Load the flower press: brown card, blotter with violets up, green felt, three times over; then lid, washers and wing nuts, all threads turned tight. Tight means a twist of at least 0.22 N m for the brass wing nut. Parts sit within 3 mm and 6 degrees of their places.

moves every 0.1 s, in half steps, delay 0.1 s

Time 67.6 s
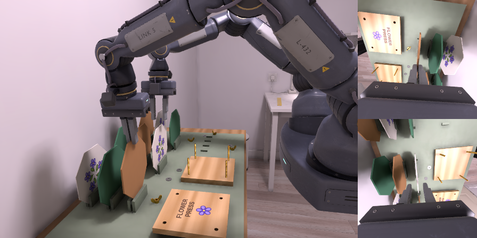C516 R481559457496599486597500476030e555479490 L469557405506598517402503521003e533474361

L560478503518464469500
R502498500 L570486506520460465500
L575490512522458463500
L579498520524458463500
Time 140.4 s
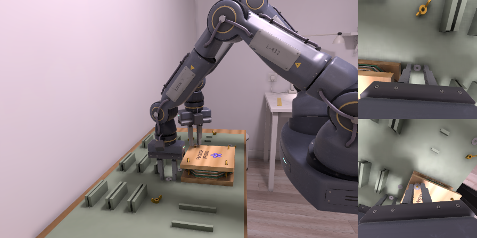C516 R511586463500600500597500526019e562469476 L487605435500600500403500523032e533486413

R500512500
R502510500
R502504500500500500514 L502504500500500500468
hold
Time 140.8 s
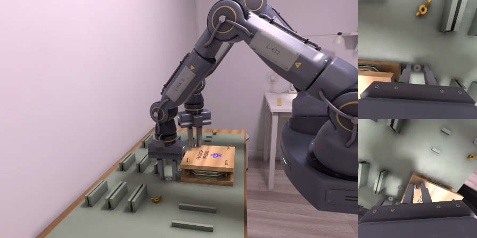C516 R511588463500600500597500526019e560470476 L487605435500600500403500523032e533486413

hold
hold
hold
hold
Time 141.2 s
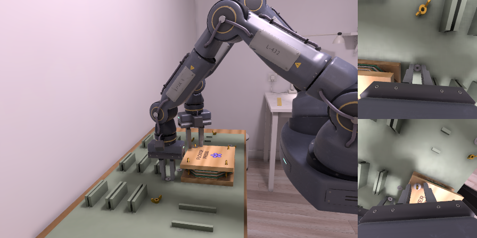C516 R511588463500600500597500526033e560470476 L487605435500600500403500523019e533486413

R502496498 L504500500
R502486498 L506486500
R502474500 L510462499
R506472504 L522420499e537444488
R515478509500502500500 L540390496e559422481
